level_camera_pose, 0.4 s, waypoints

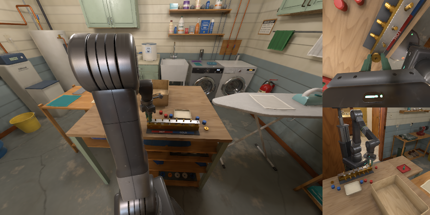R -81 468 529, 0 100 0, 53 0 -85, 26. Base. Camera 1415, 0 58 81, 100 0 0
R480617382500600500553500415026 B500500500

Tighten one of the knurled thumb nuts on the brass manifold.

R480617382500600500467500406000
